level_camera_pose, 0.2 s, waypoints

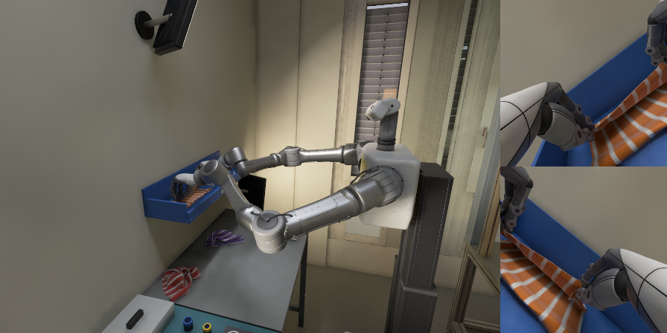R -256 454 1296, -44 90 2, -89 -44 4, 0, tips 19 55 132, 25 68 135, 7 58 136, -11 57 132. L -307 447 1104, -41 90 17, 83 44 -33, 0, tips 17 -43 135, 26 -53 135, 6 -53 136, -11 -52 131. Base. Camera 831, 0 28 96, 100 1 0
R436614574456590502411456504000t500500500i500500500m500500500r500500500 L423612526459590517583544467000t500500500i500500500m500500500r500500500 B500500500

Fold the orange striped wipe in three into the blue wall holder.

R438615573460592500408460500000t501515493i498488496m499491495 L426615525462591516585541467000t502477491i495514494m500507496
